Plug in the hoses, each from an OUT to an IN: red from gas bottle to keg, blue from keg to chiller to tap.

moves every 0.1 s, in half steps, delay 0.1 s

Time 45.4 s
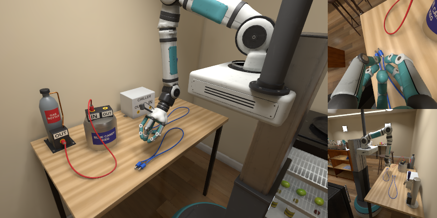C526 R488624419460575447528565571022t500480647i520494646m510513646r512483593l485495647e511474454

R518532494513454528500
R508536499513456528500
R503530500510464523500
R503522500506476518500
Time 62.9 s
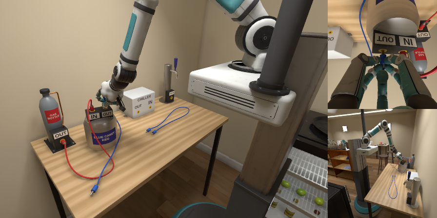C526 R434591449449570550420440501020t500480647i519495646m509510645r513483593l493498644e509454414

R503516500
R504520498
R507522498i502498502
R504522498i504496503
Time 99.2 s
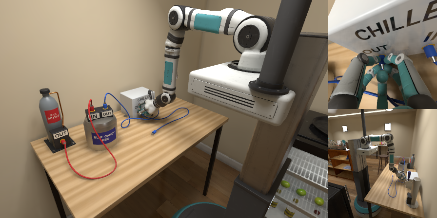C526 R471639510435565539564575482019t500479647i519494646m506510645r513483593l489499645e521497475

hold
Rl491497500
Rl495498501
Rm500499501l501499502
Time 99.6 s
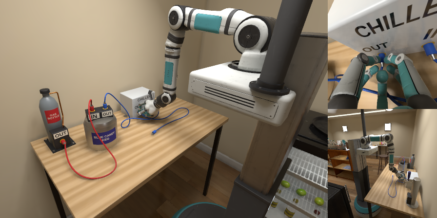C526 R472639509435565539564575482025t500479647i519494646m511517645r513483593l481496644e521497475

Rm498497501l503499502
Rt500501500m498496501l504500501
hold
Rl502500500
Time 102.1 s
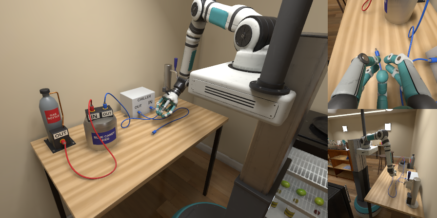C526 R503627485450568447499561580022t500480647i519494646m510513646r513483593l485495647e547487488

R505536494506470499500
R501522498503484500500
R501506498
hold
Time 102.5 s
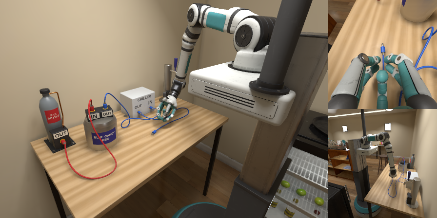C526 R504633484460570441484558580022t500480647i519494646m510513646r513483593l485495647e544493488

hold
R490508487502498501500
R482520475502496501500
R475528464500494500500
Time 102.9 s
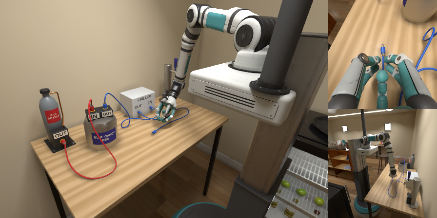C526 R503635482461571441483557580022t500480647i519494646m510513646r513483593l485495647e543494488

R472530462500494500500
R475538464502494501500
R481542472502496501500
R490534484
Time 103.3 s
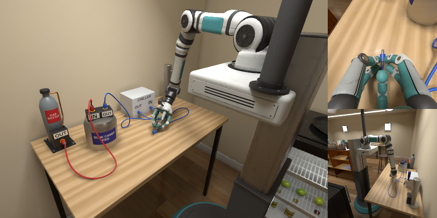C526 R497643475464571440479557579022t500480647i519494646m510513646r513483593l485495647e536500486

R498522493
R501510498
hold
Rl499501501
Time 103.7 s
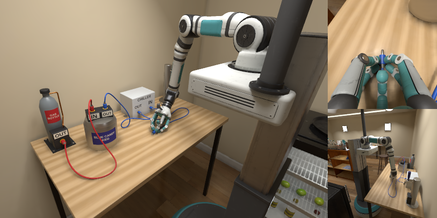C526 R496647474464571439479557579022t500480647i519494646m510513646r513483593l485494646e535505485

Rm499502501l498501501
Rm493493499l509505498
Rm489486490l518507488
Rm490488490
Rm491490491
Rm490493493l511507492
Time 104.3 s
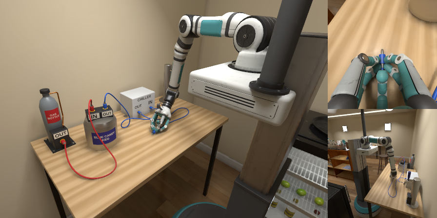C526 R496647473464571440479557579018t500480647i519493646m508507645r513483593l492495644e535505485

Ri500500501m490493493l510508492
Ri501501501
Rl511507492
hold
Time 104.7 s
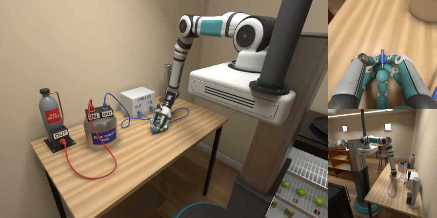C526 R496647473464571440479557579018t500480647i520494647m508508644r513483593l491496644e535505485

hold
R503462500497510500500
R506424502494524501500
R515406517493536499500
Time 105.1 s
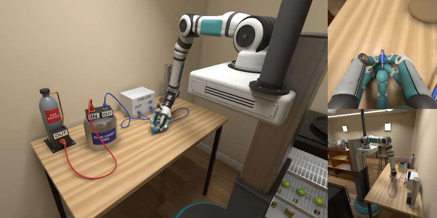C526 R496644473462570440481558580018t500480647i520494647m507508644r513483593l491496644e535502485

R527414537488544498500
R544450569488550498500
R559486596488552498500
R565504607487554500500
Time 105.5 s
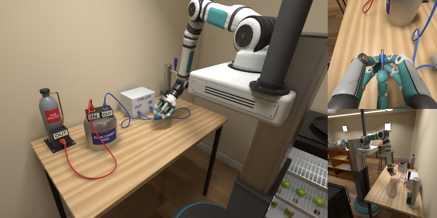C526 R501628482445567451507563578018t500480647i520494647m508508644r513483593l491496644e546487488

R567508608487554500500
R564508606488552498500
R564506606488552498500
R564506606488552498500
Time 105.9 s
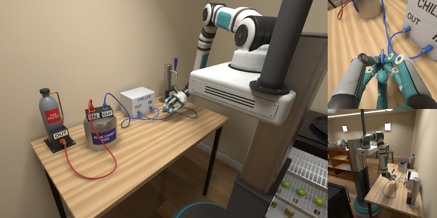C526 R515629506429564470536570562018t500480647i520494647m507508644r513483593l491496644e564492494

R564506606490552497500
R561506606490552497500
R561504606490554497500
R561506603488554498500
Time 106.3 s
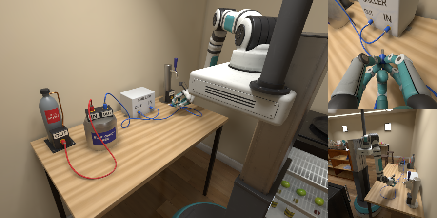C526 R528631531423563493557574537018t500480647i520494647m507508644r513483593l491496644e577497496

R558506603490554500500
R542514604491554498500
R520522599490552497500
R491528575491542498500
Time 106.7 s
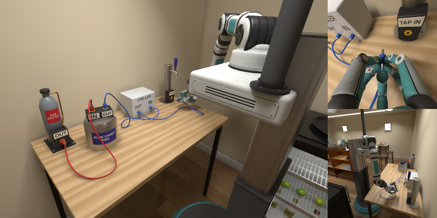C526 R540633555426564518566575505018t500480647i520495647m507508644r513483593l491496644e584502496

R472528547496528499500
R476518520498514499500
hold
R500498497501502498500
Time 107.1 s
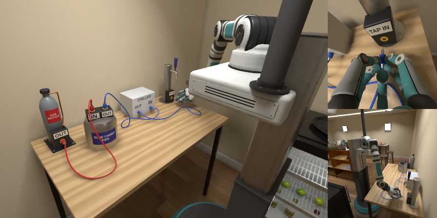C526 R537639567431566531566574486018t500480647i520495647m507508644r513483593l491496644e580509497

hold
hold
hold
hold
hold
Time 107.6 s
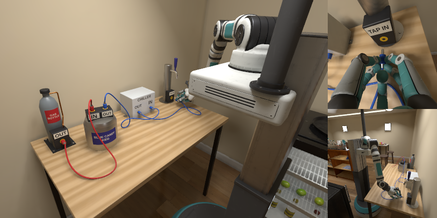C526 R537639567432566531566574486018t500480647i520495647m507508644r513483593l491496644e580509497

hold
hold
R500496497
R498496496
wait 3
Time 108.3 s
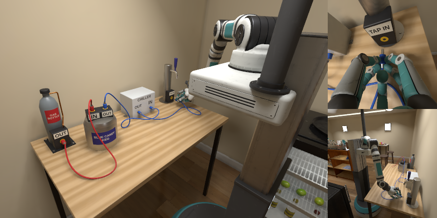C526 R537639567432566531566574486018t500480647i520495647m507508644r513483593l491496644e579508497

R497498503
R494498508
R488498511500498500500
R486496514
R487496516
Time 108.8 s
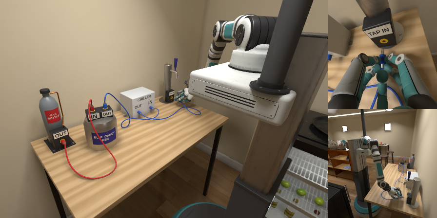C526 R536639569432567531566574486018t500480647i520495647m507508644r513483593l491496644e579510497

R489498514500500497500
R487498513
R486498511500500500500
R490498510
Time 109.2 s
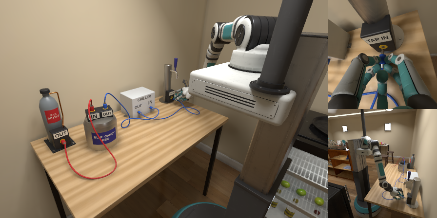C526 R533639572433567530567573486018t500480647i520495647m507508644r513483593l491496644e577512497

R492498507
hold
hold
R498496499
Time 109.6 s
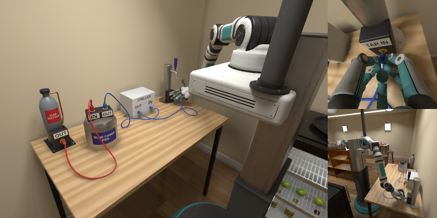C526 R531639574432567530567573486018t500480647i520495647m507508644r513483593l491496644e576513497

hold
hold
hold
hold
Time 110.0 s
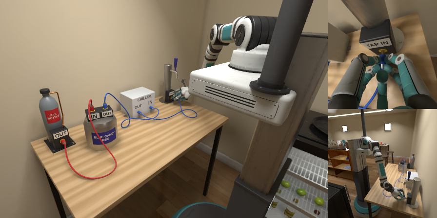C526 R531639574432567530567573486018t500480647i520495647m507508644r513483593l491497644e576513497

hold
hold
hold
hold
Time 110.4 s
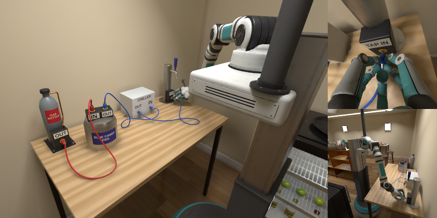C526 R531639574432567530567573486018t500480647i520495647m507508644r513483593l491497644e576513497

hold
R495498503
R489498507
R486496511
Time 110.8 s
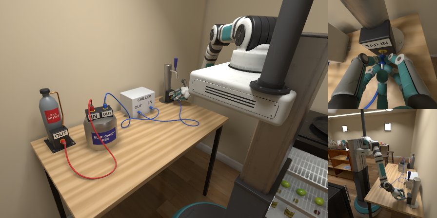C526 R531639574432567530567573486019t500480647i520495647m506509645r513483593l490498644e576514496

R483492517
R481490521
R481488521
R477488522i499499500
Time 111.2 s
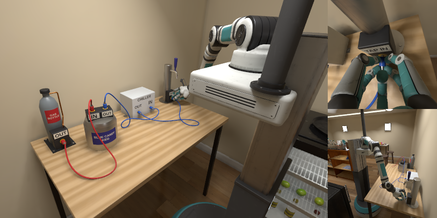C526 R529639577433568530567573486020t500480647i520495647m504513645r513483593l488501644e574515496

R474490525
R474488525
R477486525
R478484524
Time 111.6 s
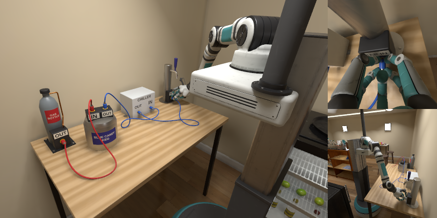C526 R528638578433568529567573485023t500480647i519494647m500518645r513483593l484506644e574516496

R482484519t500496501i503496501
R487488513
R492494504
R497498497
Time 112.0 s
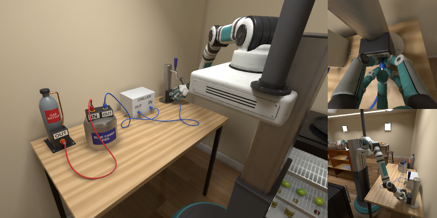C526 R528637579433568530567573485022t500482645i517495646m501517645r513483593l485505644e573515496

R501502493t500499501i502498501
R504504488m494485492l515501492
R507504485i500501500m492488492l513504492
R506502487m490491493l510507493
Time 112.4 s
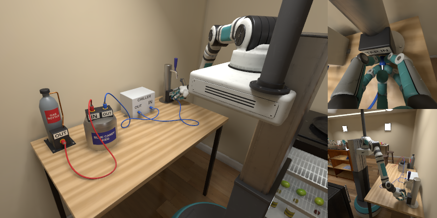C526 R529639577433567530567573486020t500480647i520493647m507510645r513483593l490498644e574515496

hold
hold
hold
hold
Rm504506499l491497500
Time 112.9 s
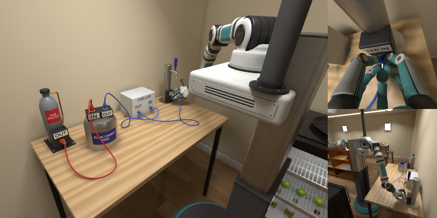C526 R529639576432567531567573486020t500480647i520493647m507510645r513483593l491498644e574514496

Rm506508500
Rl491497500
Ri499501500m503504501l493497500
Ri499500500m499499501l498499500
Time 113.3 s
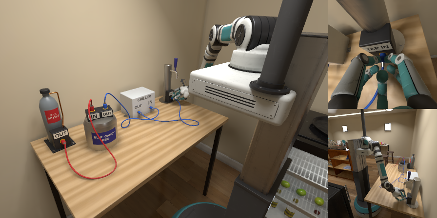C526 R530639575432567531567573486025t500480647i520493647m512516645r513483593l483495643e575514496

Rm498497501l501500501
Rm498497500
hold
hold
R519468495i499501499m499499500l501500500
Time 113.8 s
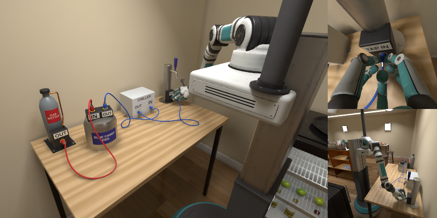C526 R529639576432567530567573486023t500480647i519494647m511514646r513483593l482495644e575514496

R537436489
R546412475l501500501
R541404453
R527402435i501499501m500500501l501500502
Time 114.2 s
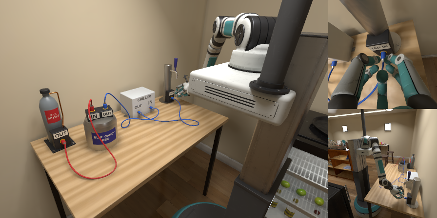C526 R536628573433567531567573486023t500480647i519494646m510513646r513483593l483495645e579501497

R512410422
R505430430
R502450447
R500472472
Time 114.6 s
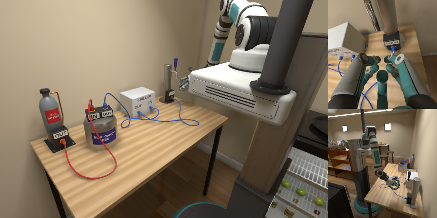C526 R540610559433567531567573486023t500480647i519494647m510513647r513483593l484495646e581478491

hold
hold
hold
Rt500488500i509497499m506508500r499501510l491497500
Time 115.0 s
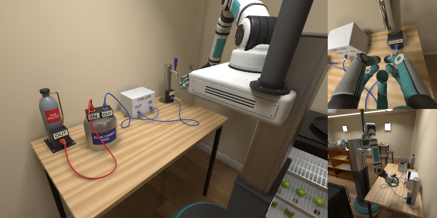C526 R540607556433567531567573486023t500480647i519493647m510513647r513483593l484495646e581474490

Rt500480501r497505516
Rt500479501i511497500m506508499r495507517l491497499
Rt500476500i513496501m507510500r494508517l489496500
Rt500478499i514495501m508511501r493509516l487496501
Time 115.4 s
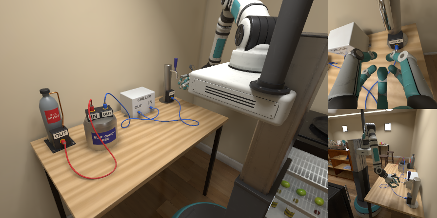C526 R540607556432567530567573486037t500462648i527491646m515520646r510486606l477493646e581474490

Ri515495501m509512502r493510516l486495502
Ri515495500m509513501r492511515l485495501
Ri515495500m509512501r491512514l485495501
Ri513496500m509512500r490513513l485495500
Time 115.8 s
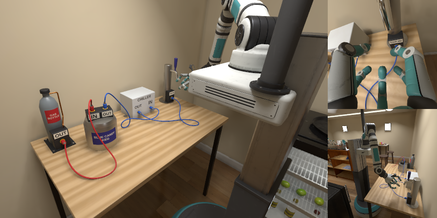C526 R540607556432567530567573486053t500441647i544486647m524533648r502497625l462488647e581474490

Ri508498499m508511499r490514512l486496499
Ri504499499r489515511l491497499
Rr489516509
Rr490514506
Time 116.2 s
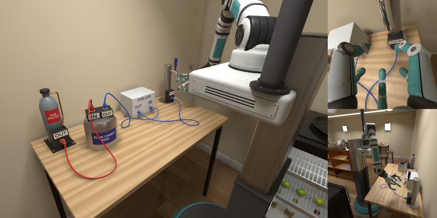C526 R540607556432567530567573486072t500440647i555482647m533546647r491513641l446483647e581474490

Rr491513504
Rr491512502
Rr491512501
Rr491512500
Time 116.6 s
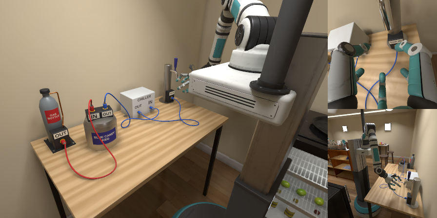C526 R540607556432567530567573486085t500440647i556482646m535547647r481527647l444482647e581474490

Rr491512500
Rr491512499
hold
hold
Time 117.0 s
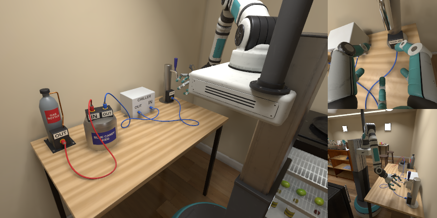C526 R540607556432567530567573486096t500440647i556482646m535547647r470541648l444482647e581474490

hold
hold
hold
hold
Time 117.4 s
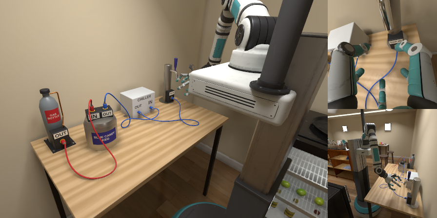C526 R540607556432567530567573486102t500440647i556482646m535547647r465547647l444482647e581474490

done
